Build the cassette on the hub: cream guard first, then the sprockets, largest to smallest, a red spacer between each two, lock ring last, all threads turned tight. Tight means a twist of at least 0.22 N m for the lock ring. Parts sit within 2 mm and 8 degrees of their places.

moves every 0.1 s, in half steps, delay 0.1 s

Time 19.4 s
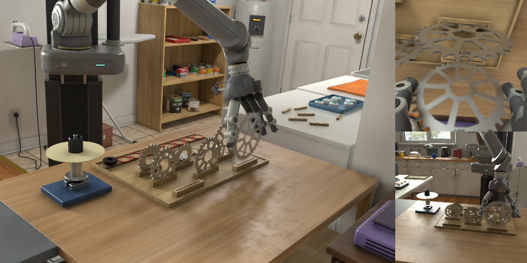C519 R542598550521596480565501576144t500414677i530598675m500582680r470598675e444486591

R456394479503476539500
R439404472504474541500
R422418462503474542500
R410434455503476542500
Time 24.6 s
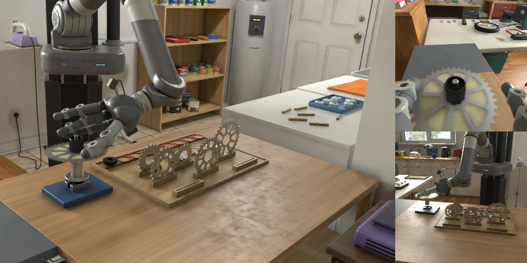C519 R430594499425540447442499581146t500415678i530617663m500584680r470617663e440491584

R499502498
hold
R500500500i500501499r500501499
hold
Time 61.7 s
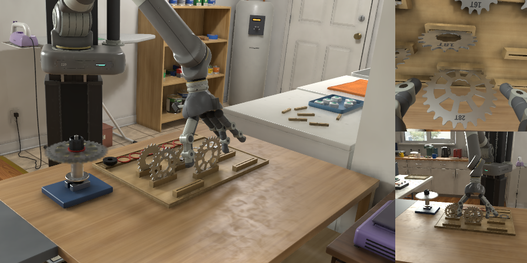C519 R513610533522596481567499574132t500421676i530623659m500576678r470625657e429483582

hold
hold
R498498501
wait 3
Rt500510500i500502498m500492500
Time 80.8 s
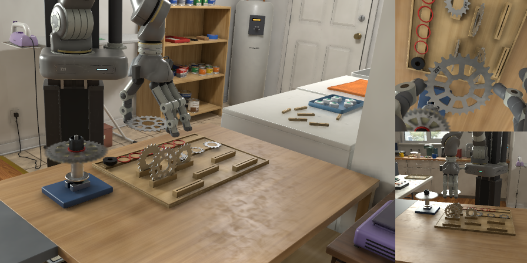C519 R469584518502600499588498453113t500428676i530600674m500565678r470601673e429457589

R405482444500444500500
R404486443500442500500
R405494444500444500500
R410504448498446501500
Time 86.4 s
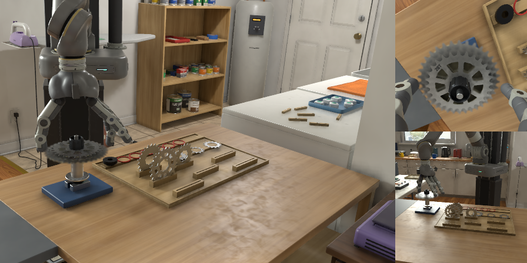C519 R431593497504600498595497532138t500417676i530620661m500578678r470619662e409462572

R500494500i500503497r500504497
R500494500
Rr500501499
Rt500499500i500501499
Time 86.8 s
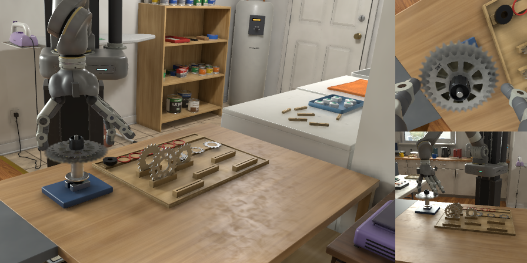C519 R431593497504600498595497532135t500420676i530624658m500578678r470625657e409461572

hold
Rr500504496
R501494502t500508500m500492500r500504496
R501484502500498500500t500512500m500488500r500504496
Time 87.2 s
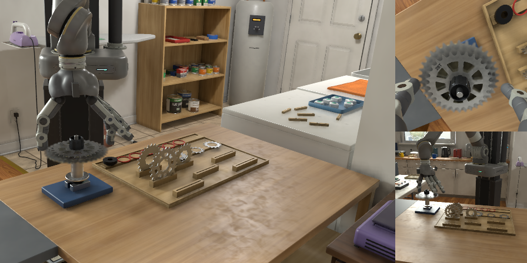C519 R431592497504600498595497532136t500419676i530624657m500578678r470621660e409461572

R505470511500492500500m500488500
R517458527500484500500t500507500m500488500
R532458549500474500500t500505500m500488500
R545468568500464500500t500505500m500488500
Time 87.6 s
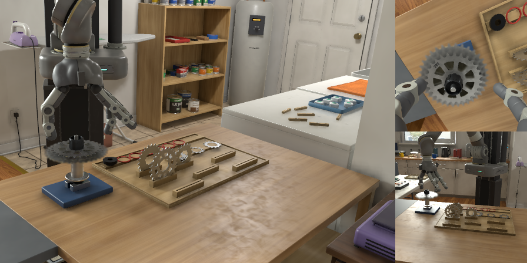C519 R432587500504600498592497538112t500430676i530624657m500565678r470620661e408458576

R553484580501460502500t500507499m500488500
R558496586501458502500t500508500m500488499
R559504588500458503500t500509500m500488494
R557508589501458502500t500509500m500488488e515484539
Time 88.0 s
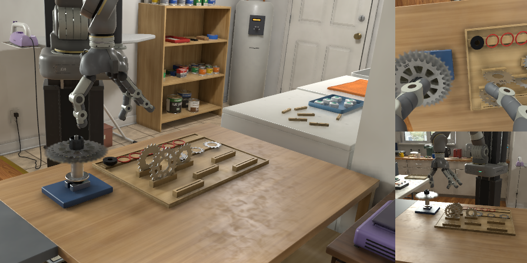C519 R444582516504600499577497563091t500436676i530624657m500551678r470620661e409452587

R559512588500458500500t500510500m500487484
R558516586500456500500t500509500m500496493
R556518588501456502500t500509498m500497493
R558520586500458500500t500511490m500498497
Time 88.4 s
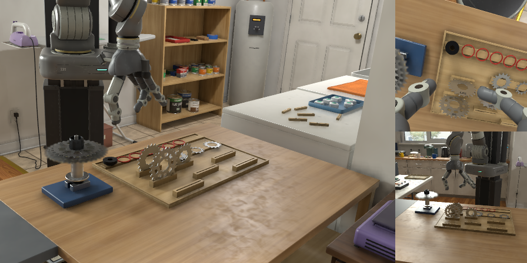C519 R458586538503600500549499587065t500447676i530624657m500536664r470620661e412449594

R558524586500458500500t500512486
R557526585500458500500t500512484m500499499
R557530585501458502500t500507496i500498501m500497498r500504497
R557534585501458502500t500498501i500501500m500500499r500505496
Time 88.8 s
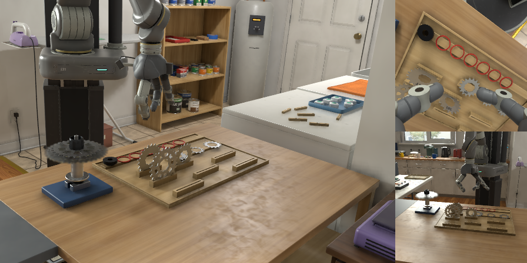C519 R471591557502600500518500598048t500462662i530624657m500533660r470620661e416448598

R554538582500458500500t500499498
R553542580500458500500t500501496m500501501
R551550577500456500500t500501500i500499501m500498500r500501499
R548560572500456500500t500501502i500494505m500495499r500497502
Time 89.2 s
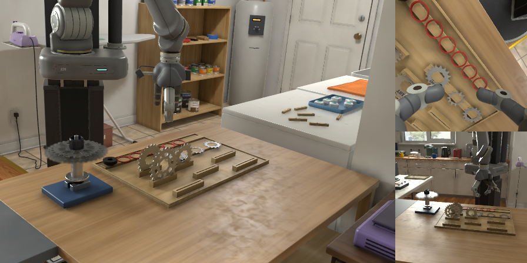C519 R483600575500600500485500599047t500463659i530625656m500533660r470623658e425451597

R540568560500460500500t500501499i500500501m500501501r500501499e568536492
R529570545500466500500r500504496e566540493
R518562529499474498500m500503501r500505496e552536491
R508544514500484497500r500505496e533526492
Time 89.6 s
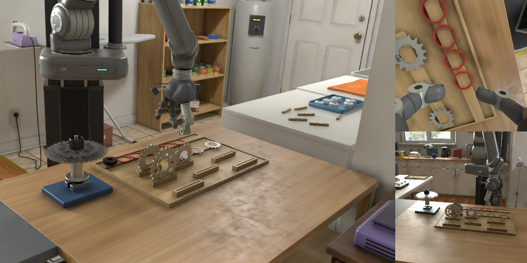C519 R491615587499600500458500591045t500464659i530624658m500533660r470621660e440460595

R501524504e518514495
R500508500500498500500e505504497
R500500500
hold
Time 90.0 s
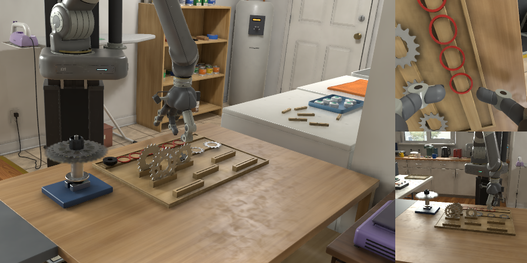C519 R491620588500600500453500588045t500464658i530624657m500533660r470623658e445463594

hold
R498504501
R498510501
R497516500
R499520498
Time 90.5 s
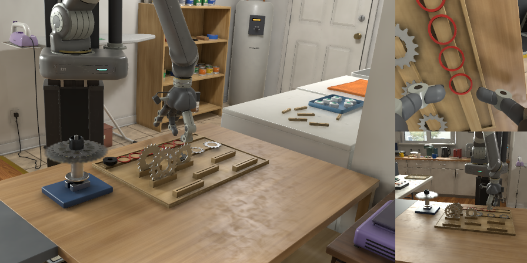C519 R491621588500600500453500588045t500464658i530624657m500533660r470623658e445464593

R500518500
R500512500
hold
hold
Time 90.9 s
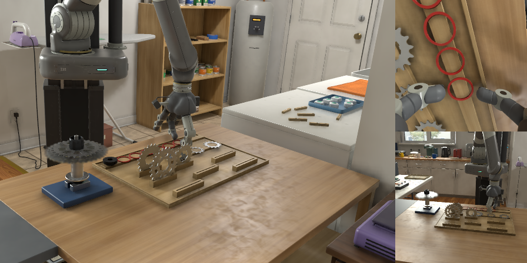C519 R491624588500600500453500588045t500464658i530624657m500533660r470623658e448466593

hold
Rt500507500m500491500
R499502498t500510500m500488500
Rt500511500m500488500
Rt500502499m500499499r500501499
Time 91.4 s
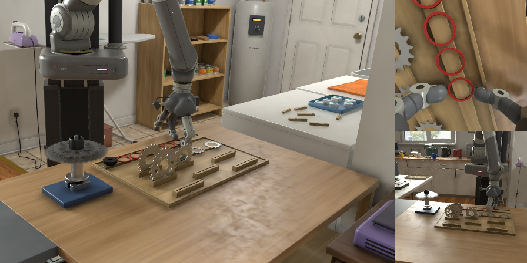C519 R491624588500600500453500588035t500469658i530624657m500527660r470623658e448466593

R498502501t500502498i500496504m500497497r500499501
Ri500493506m500496497r500495504
R500500500r500494505
R500496500i500492506r500493505
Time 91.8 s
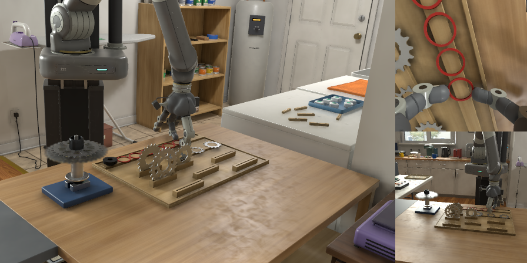C519 R491624588500600500453500588032t500471658i530622660m500526660r470621660e448466593

R499484498500502500500i500492506m500497499r500493505
R495468493i500492506r500493505
R485450479500506500500i500493505r500493505
R471436459500512500500
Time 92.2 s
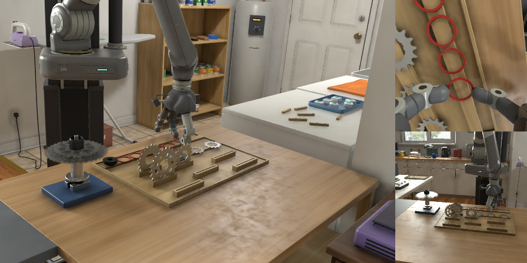C519 R491621587500600500454500589032t500471658i530612667m500526660r470613666e445464593

R457430435500516500500
R444432417502518499500
R438440407503520500500
R437448403501520502500
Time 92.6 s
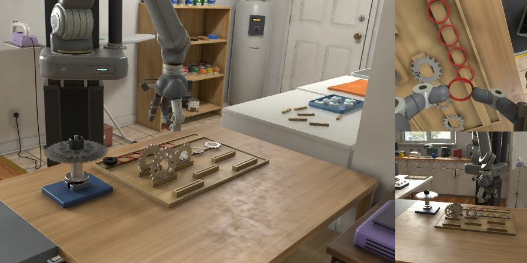C519 R483608577501600499462501593032t500471658i530608670m500526660r470608670e429455592

R436452401500518500500e447482501
R435456399500518500500
R433458398498520501500
R432460396500522503500
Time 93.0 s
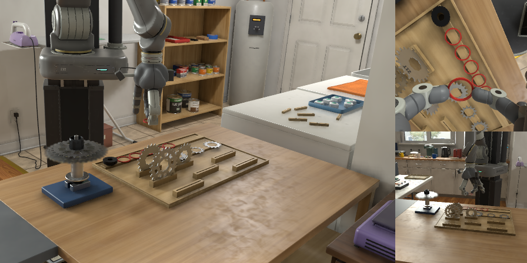C519 R468595553501600500478500597032t500471658i530608670m500526660r470608670e416451591

R433462398501520502500
R432466396500520500500
R431470397498520501500
R430474396498520501500
